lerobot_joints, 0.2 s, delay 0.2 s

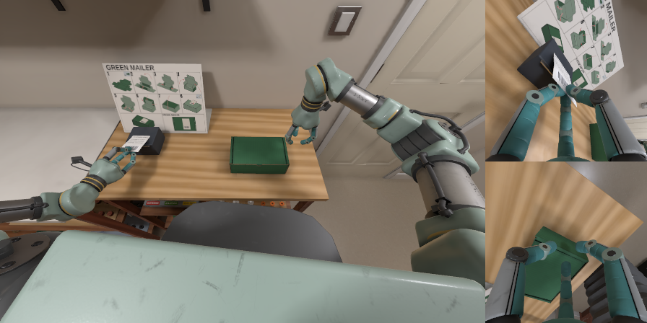R joints 74 30 -71 92 -148 125 9, 533 -154 984, -1 0 -100, -100 -10 1, 35, tips 0 -26 147, 22 13 146, -22 13 147. L joints 46 91 -104 115 -57 -55 -15, 422 489 954, 97 -5 -24, 24 -1 97, 0, tips 0 8 147, 6 -4 146, -5 -4 146. Torso joints 436. Base. Head 6 56. Camera 95 10 1458, 55 6 -84, 11 -99 0
{"right_j1.pos": 74.1, "right_j2.pos": 29.7, "right_j3.pos": -71.5, "right_j4.pos": 91.5, "right_j5.pos": -147.7, "right_j6.pos": 125.5, "right_j7.pos": 8.7, "right_grip.pos": 25, "right_thumb_x.pos": 0.0, "right_thumb_y.pos": -25.7, "right_thumb_z.pos": 146.7, "right_index_x.pos": 21.9, "right_index_y.pos": 12.6, "right_index_z.pos": 146.5, "right_middle_x.pos": -22.4, "right_middle_y.pos": 12.9, "right_middle_z.pos": 146.6, "left_j1.pos": 46.1, "left_j2.pos": 91.3, "left_j3.pos": -104.4, "left_j4.pos": 114.6, "left_j5.pos": -57.1, "left_j6.pos": -55.2, "left_j7.pos": -15.2, "left_grip.pos": 0, "left_thumb_x.pos": 0.0, "left_thumb_y.pos": 7.7, "left_thumb_z.pos": 146.7, "left_index_x.pos": 5.9, "left_index_y.pos": -3.6, "left_index_z.pos": 145.9, "left_middle_x.pos": -5.3, "left_middle_y.pos": -3.7, "left_middle_z.pos": 145.9, "t1.pos": 435.6, "forward.pos": 0.0, "left.pos": 0.0, "turn_left.pos": 0.0, "pan.pos": 6.2, "tilt.pos": 56.5}

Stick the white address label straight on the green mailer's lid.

{"right_j1.pos": 74.1, "right_j2.pos": 29.6, "right_j3.pos": -71.5, "right_j4.pos": 91.2, "right_j5.pos": -147.7, "right_j6.pos": 125.4, "right_j7.pos": 8.6, "right_grip.pos": 25, "right_thumb_x.pos": 0.0, "right_thumb_y.pos": -25.9, "right_thumb_z.pos": 146.8, "right_index_x.pos": 22.6, "right_index_y.pos": 13.5, "right_index_z.pos": 147.0, "right_middle_x.pos": -22.7, "right_middle_y.pos": 13.0, "right_middle_z.pos": 146.7, "left_j1.pos": 46.4, "left_j2.pos": 94.9, "left_j3.pos": -103.2, "left_j4.pos": 118.5, "left_j5.pos": -57.1, "left_j6.pos": -53.5, "left_j7.pos": -16.8, "left_grip.pos": 1, "left_thumb_x.pos": 0.0, "left_thumb_y.pos": -6.1, "left_thumb_z.pos": 139.1, "left_index_x.pos": -8.9, "left_index_y.pos": 5.6, "left_index_z.pos": 135.8, "left_middle_x.pos": 9.5, "left_middle_y.pos": 5.6, "left_middle_z.pos": 135.6, "t1.pos": 435.6, "forward.pos": -0.1, "left.pos": 0.1, "turn_left.pos": 0.0, "pan.pos": 6.2, "tilt.pos": 56.5}
